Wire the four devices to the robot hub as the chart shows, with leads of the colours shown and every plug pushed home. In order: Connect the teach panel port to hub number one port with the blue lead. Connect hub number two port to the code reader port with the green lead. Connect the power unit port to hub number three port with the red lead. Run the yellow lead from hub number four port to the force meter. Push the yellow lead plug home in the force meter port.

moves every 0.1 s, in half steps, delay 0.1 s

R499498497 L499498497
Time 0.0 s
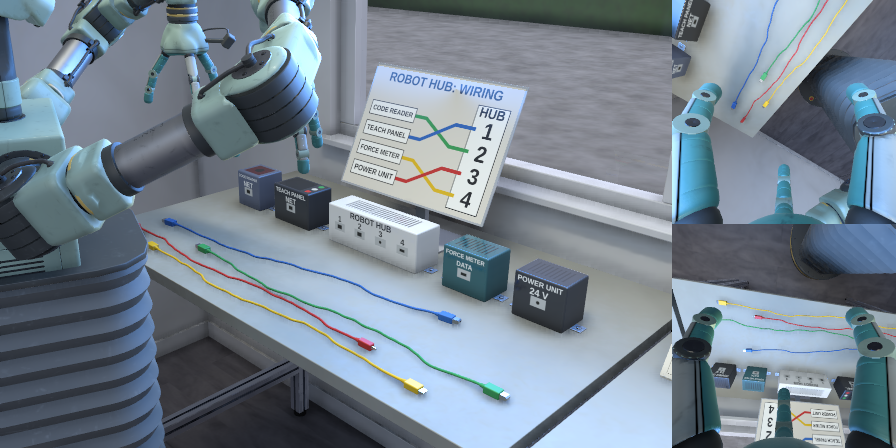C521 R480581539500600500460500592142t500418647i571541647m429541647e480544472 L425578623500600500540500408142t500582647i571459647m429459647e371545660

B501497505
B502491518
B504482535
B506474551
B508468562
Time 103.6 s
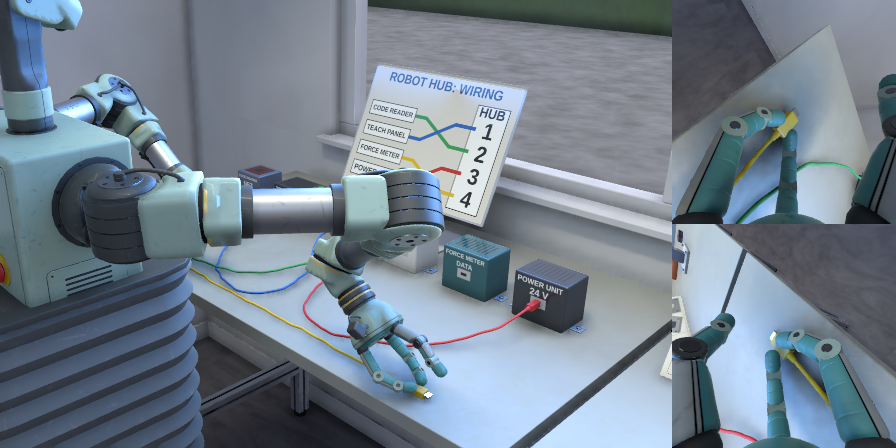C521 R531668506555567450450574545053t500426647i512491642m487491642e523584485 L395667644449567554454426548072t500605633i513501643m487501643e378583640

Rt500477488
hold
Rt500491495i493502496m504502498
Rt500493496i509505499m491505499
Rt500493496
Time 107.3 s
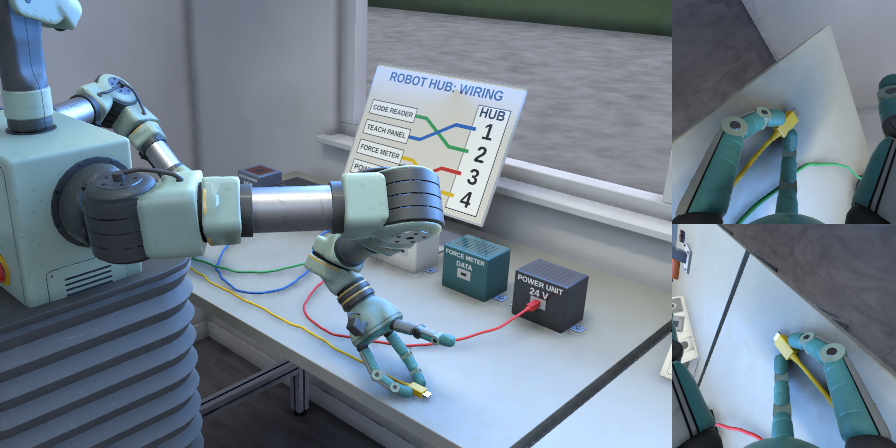C521 R531666506555567450450574545085t500383623i516505649m482505649e523583485 L395667644449567554454426548072t500605633i513501643m487501643e378583640

hold
hold
Ri491503496m510503496
Ri483498493m519498493
Ri485498494m517498493
Ri489499496m511499496
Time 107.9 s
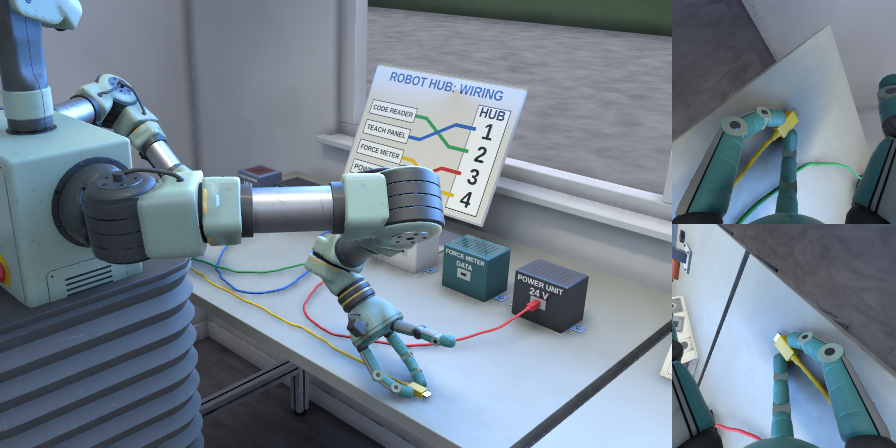C521 R531666506555567450450574545084t500383623i515504649m483504649e523584485 L395667644448567554454426548072t500605633i513501643m487501643e378583640

hold
hold
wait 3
Ri485496492m516495491
Rm517495491
Ri484496492
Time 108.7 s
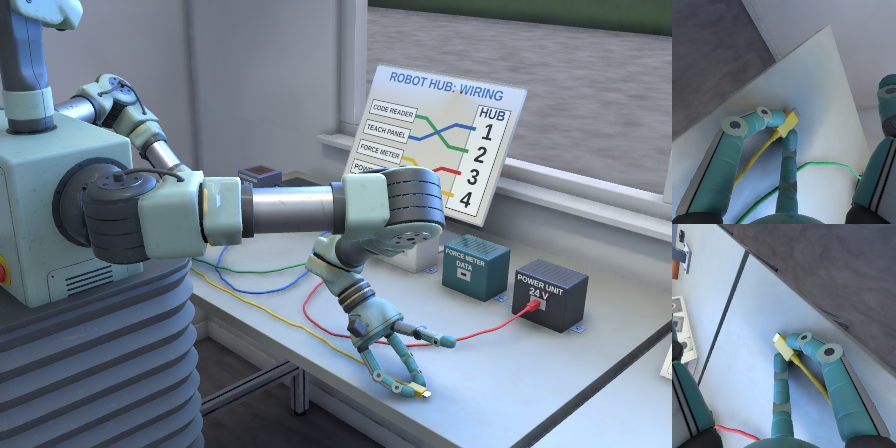C521 R532667506555567450450574545081t500383623i514503648m486503648e523584485 L395667644448567554454426548072t500605633i513501643m487501643e378583640

Rm516498493
Ri484498493
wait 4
Ri484497492m517496491
Ri483497491m518496490
hold
Rm517497491
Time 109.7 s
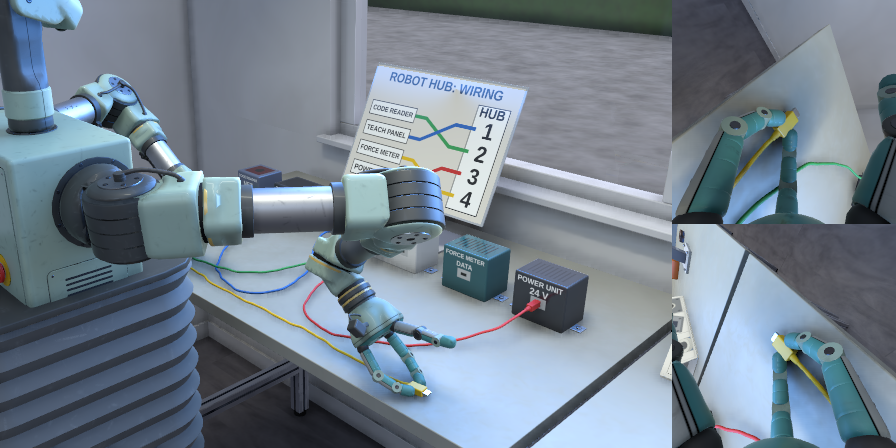C521 R532667506555567450450574545080t500383623i514501647m486501647e523584485 L395667644448567554454426548072t500605633i513501643m487501643e378583640

Rm517498492
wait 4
Ri482497491m518497490
hold
hold
hold
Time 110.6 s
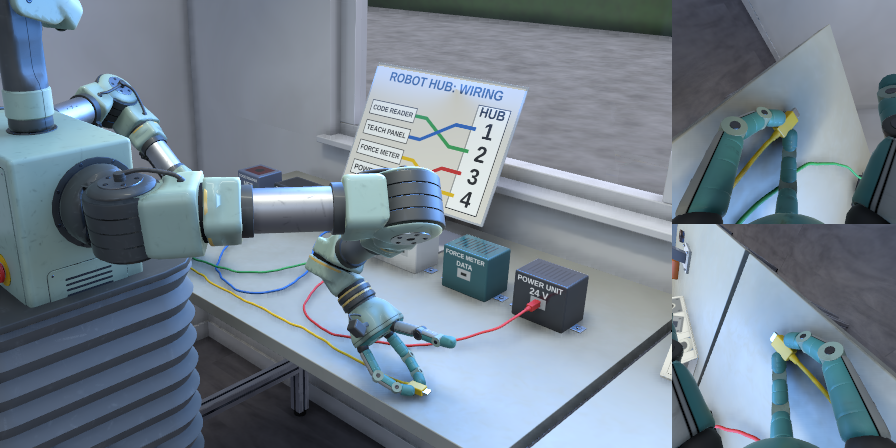C521 R532667506555567450450574545080t500383622i514500647m487500646e523584485 L395667644448567554454426548072t500605633i513501643m487501643e378583640

hold
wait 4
R497484501 L501480498
R495468507 L504456495
R495440517500498500500 L514416493
R497420529500494500500 L525384491500502500500
